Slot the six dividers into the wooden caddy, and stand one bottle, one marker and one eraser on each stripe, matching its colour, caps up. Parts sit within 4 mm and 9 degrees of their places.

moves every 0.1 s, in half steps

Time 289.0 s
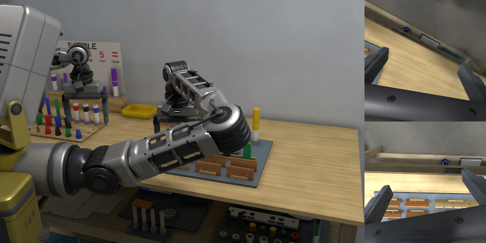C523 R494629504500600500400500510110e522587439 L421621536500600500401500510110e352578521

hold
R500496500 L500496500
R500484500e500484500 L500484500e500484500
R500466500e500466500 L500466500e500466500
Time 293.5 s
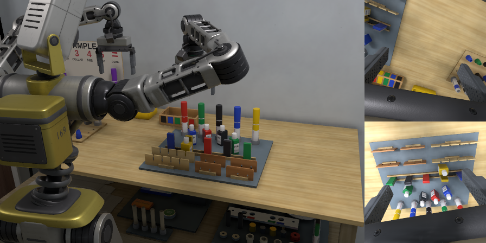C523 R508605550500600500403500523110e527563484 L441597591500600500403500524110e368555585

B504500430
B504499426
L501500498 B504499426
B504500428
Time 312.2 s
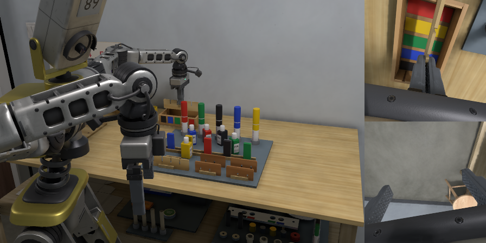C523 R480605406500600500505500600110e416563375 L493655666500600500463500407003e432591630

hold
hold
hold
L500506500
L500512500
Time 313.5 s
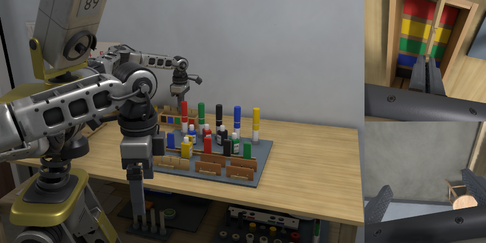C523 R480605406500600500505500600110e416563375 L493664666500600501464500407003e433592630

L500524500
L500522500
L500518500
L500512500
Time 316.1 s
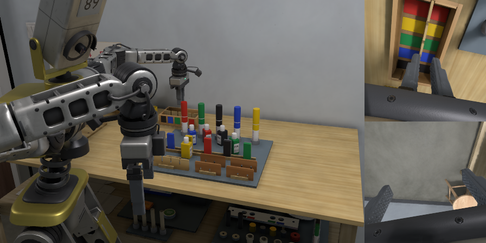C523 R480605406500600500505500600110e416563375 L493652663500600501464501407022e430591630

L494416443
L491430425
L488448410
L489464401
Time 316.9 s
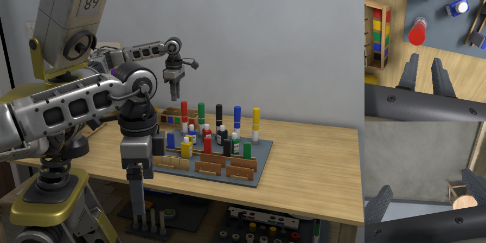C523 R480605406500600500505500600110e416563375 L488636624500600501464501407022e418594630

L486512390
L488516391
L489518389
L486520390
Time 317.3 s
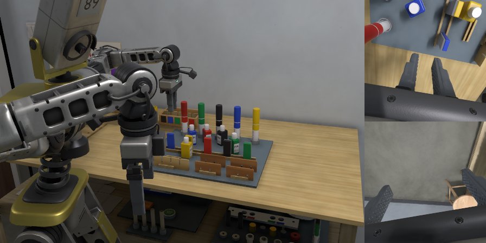C523 R480605406500600500505500600110e416563375 L486639601500600501464501407022e420593630

L487520392
L487522392
L488528395
L488534398
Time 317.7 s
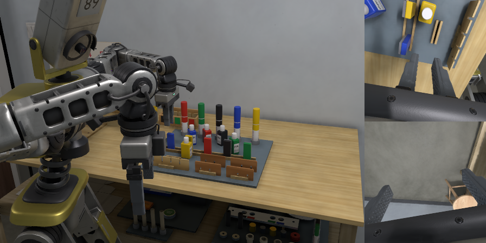C523 R480605406500600500505500600110e416563375 L483644578500600501464501407022e431590630

L488542402
Re502500501 L488550410e591488480
L491554432500498500500e577490480
L495554457
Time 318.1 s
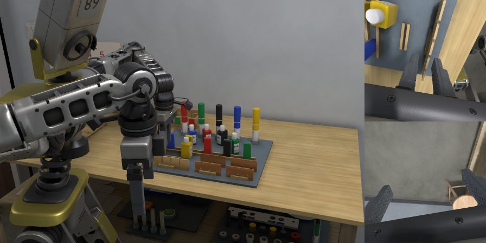C523 R480605406500600500505500600110e416563375 L481654562500600501465501406022e449588626

L497544477
L500528493
L501512498
L500504500
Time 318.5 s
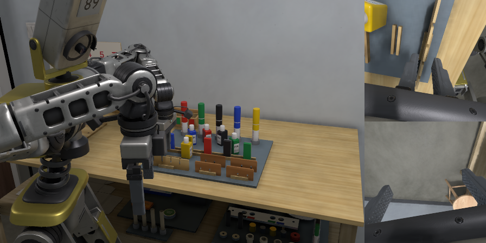C523 R480605406500600500505500600110e416563375 L481661559500600501465501406022e454590624

hold
hold
L500508500
L500516500498500499500
L500522500
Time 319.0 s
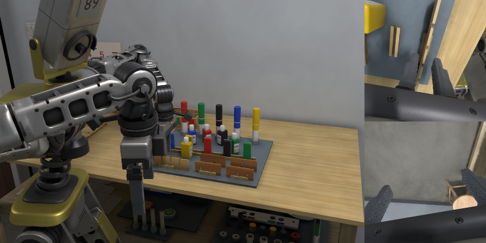C523 R480605406500600500505500600110e416563375 L481663559500600500465500406022e454590624

L501526503
L502528501
L500526500
L500520500
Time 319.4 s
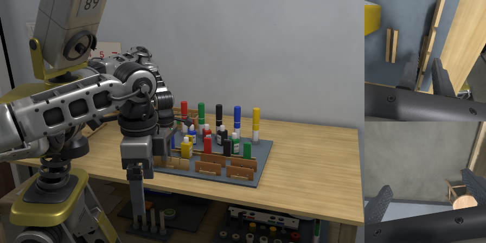C523 R480605406500600500505500600110e416563375 L481668559500600500465500406022e455592624

L500514500
L500508500
L500504500
hold
hold
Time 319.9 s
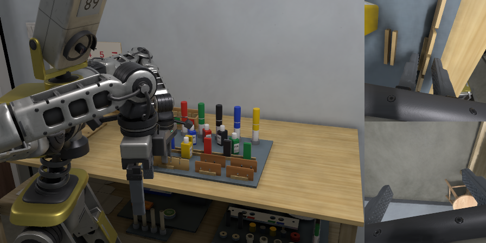C523 R480605406500600500505500600110e416563375 L481670559500600500465500406022e455593623

L500500500500500500478
hold
hold
hold
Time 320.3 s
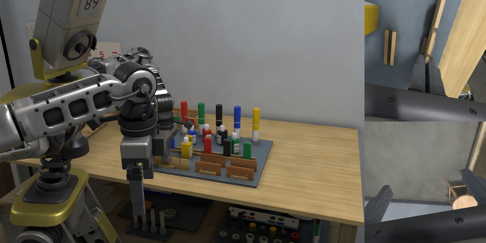C523 R480605406500600500505500600110e416563375 L481670559500600500465500406003e455593623

hold
hold
L500486500
L500470500
L500444500
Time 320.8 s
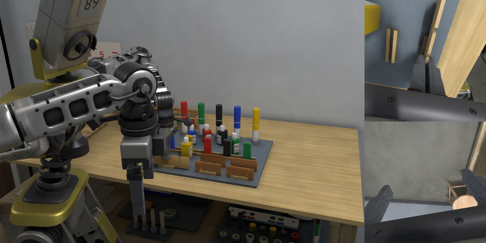C523 R480605406500600500505500600110e416563375 L481667559500600500465500406003e455592624

L500424504
L503410523
L505408543
L508418565
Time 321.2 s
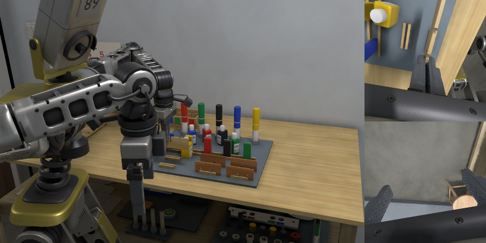C523 R480605406500600500505500600110e416563375 L481651562501600500465500406003e446588627

L512432582500502500500
L514448594
L514458601
L513466603
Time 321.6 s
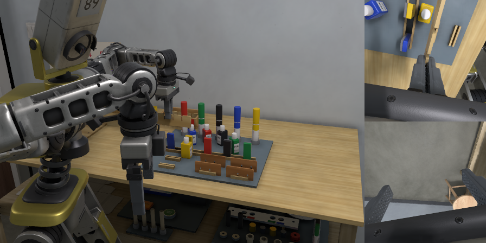C523 R480605406500600500505500600110e416563375 L484638580501600499464500407003e429591630

L514472606e454518499
L516478607e466516498
L516482607e478512498
L515486609e485508498
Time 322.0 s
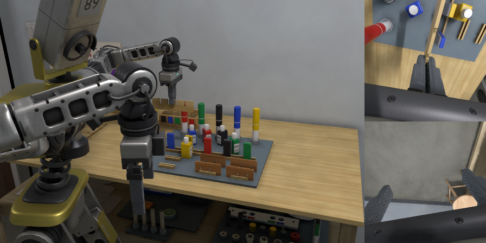C523 R480605406500600500505500600110e416563375 L487631606500600499464499407003e421594630

L515488609
L516492610
L516496610
L516500610
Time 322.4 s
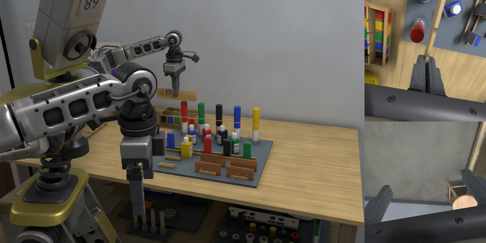C523 R480605406500600500505500600110e416563375 L490629629500600499464499407003e420594630

L516504610503502499500
L516512610
L517520608
L518534603
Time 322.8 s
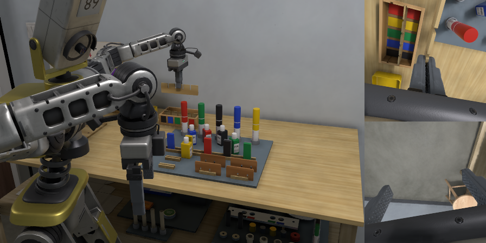C523 R480605406500600500505500600110e416563375 L493631653500600499464499407003e426591630

L516548598
L513566584
L511580567
L508580545
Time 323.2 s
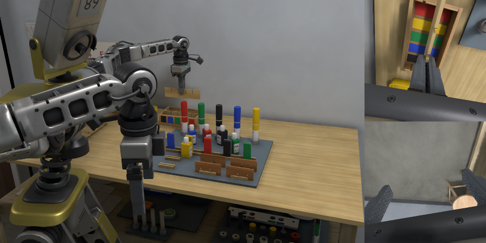C523 R480605406500600500505500600110e416563375 L495642669500600499464499407003e436590629

L506570525
L505552512
L502532504
L500516500
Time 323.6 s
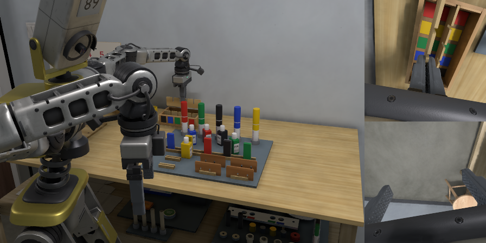C523 R480605406500600500505500600110e416563375 L496656674500600499463500407003e441591628

hold
hold
hold
L501504498
L501508498
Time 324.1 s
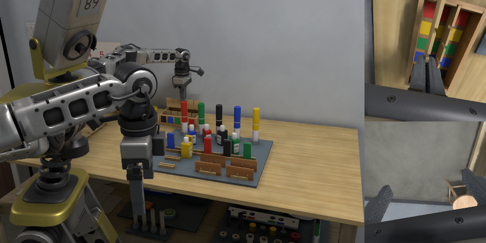C523 R480605406500600500505500600110e416563375 L496657674500600500464500407003e441591628

L501512498
L502512501
L502510501
L500512500
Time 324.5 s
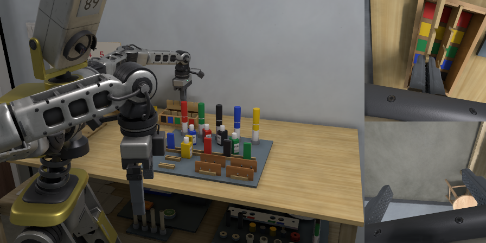C523 R480605406500600500505500600110e416563375 L496660674500600500463500407003e442592628

L500518500
L500522500
L500522500
L500522500
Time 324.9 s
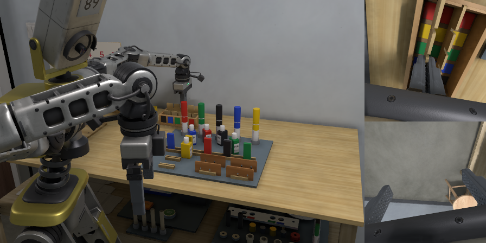C523 R480605406500600500505500600110e416563375 L496664674500600500463500407003e443593628

L499524502
L500524500
L500518500
L500512500
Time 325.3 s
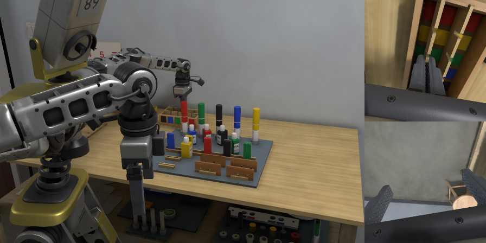C523 R480605406500600500505500600110e416563375 L496669674500600500463500407003e444594627

hold
hold
hold
L500500500500500500510
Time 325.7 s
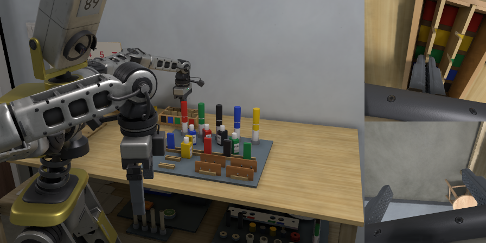C523 R480605406500600500505500600110e416563375 L496669674500600500463500407003e445594627

hold
hold
hold
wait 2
L500486500
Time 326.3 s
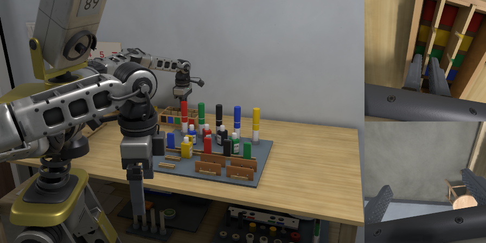C523 R480605406500600500505500600110e416563375 L496669674500600500463500407013e445594627

L500472500
L500450500
L500432496500500500503
L504416481
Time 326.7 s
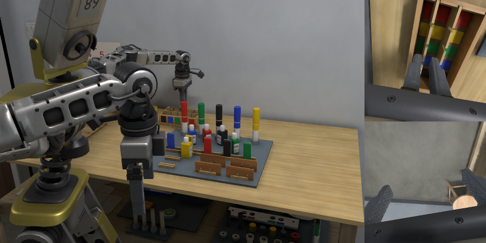C523 R480605406500600500505500600110e416563375 L496657673500600500463500407016e441592628

L508412463500500500506
L512422440
L516438421
L519454409499500502500
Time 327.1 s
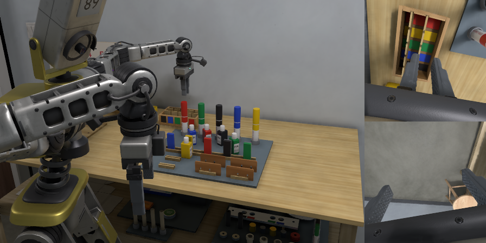C523 R480605406500600500505500600110e416563375 L499642662501600500463501407020e434590630

L521468401
L522478397
L522486397499498502503
L523492395
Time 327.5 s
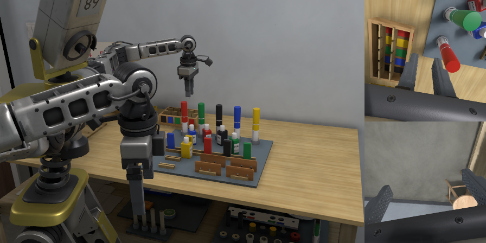C523 R480605406500600500505500600110e416563375 L504637638500600501464501407023e432590630

L523496395
L521498394
L521502394
L523504395
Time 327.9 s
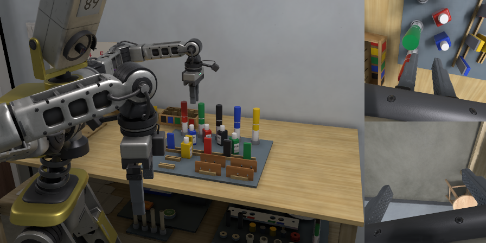C523 R480605406500600500505500600110e416563375 L508636615500600501464500407023e437589629

Re500500500 L523506398e543488490
L522508397
L522510397
L522518397
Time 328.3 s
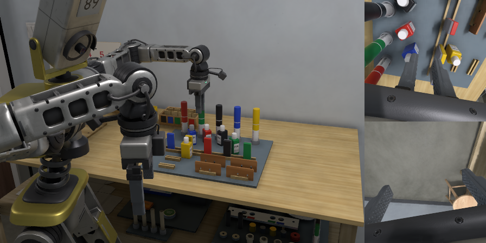C523 R480605406500600500505500600110e416563375 L513639592500600501464500407023e448587626

L522520399
L521526401
L520536403
L518550411
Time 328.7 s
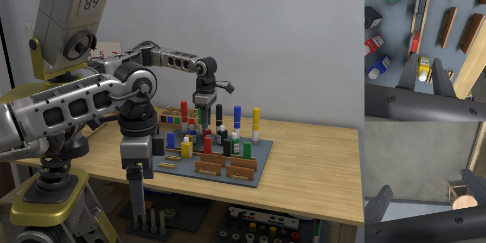C523 R480605406500600500505500600110e416563375 L518645571500600500464500407023e462587620

L515558423e557510462
L511562446e541510471
L508560467
L504546486
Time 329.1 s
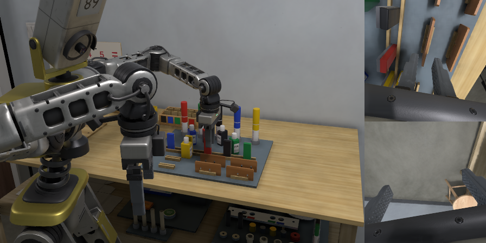C523 R480605406500600500505500600110e416563375 L520658561499600500464500407023e472590613

L501526494
L500512500
hold
hold
L500500500
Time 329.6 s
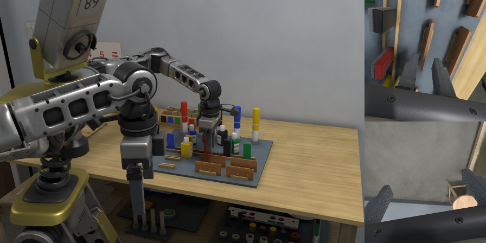C523 R480605406500600500505500600110e416563375 L520661560500600500464500407023e472591613

L500502500
L500508500500498500500
L499514502
L499522502
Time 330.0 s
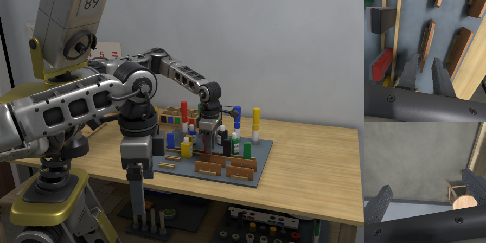C523 R480605406500600500505500600110e416563375 L520663561500600500465500406023e472592613

L499528502
L500528500
L500524500
L500520500
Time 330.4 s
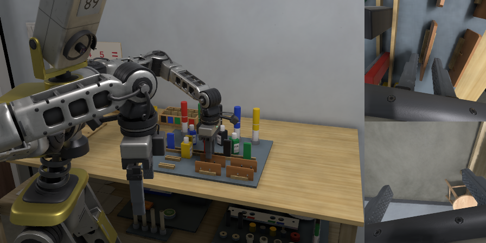C523 R480605406500600500505500600110e416563375 L520668561500600500465500406023e473594612

L500514500
L500508500
L500504500
hold
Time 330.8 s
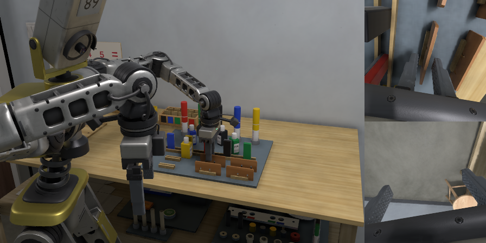C523 R480605406500600500505500600110e416563375 L520670561500600500465500406023e473595612

hold
L501500498500500500477
hold
L500500500
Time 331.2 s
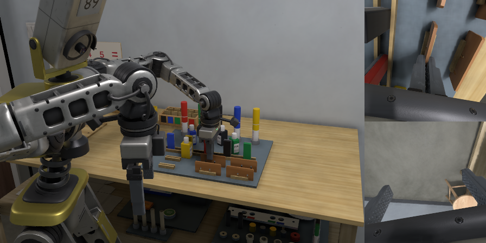C523 R480605406500600500505500600110e416563375 L520670561500600500465500406003e473595612

hold
hold
hold
L500486500
L500468500
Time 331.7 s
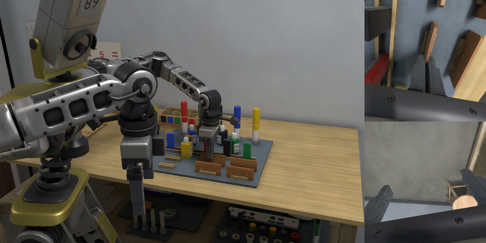C523 R480605406500600500505500600110e416563375 L520668561500600500465500406003e473595612

L499442502501504498500
L499422506500510500500
L493410524500522500500
L485408545500530500500
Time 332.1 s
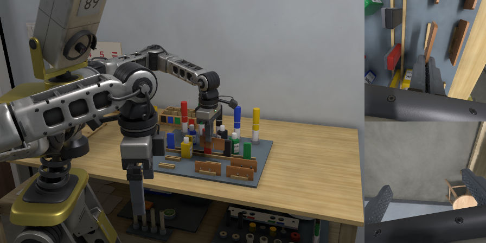C523 R480605406500600500505500600110e416563375 L519651564501600500454501411003e470590615

L476418567500534500500
L473432581501534503500
L471448592501534503500
L468458597500536500500
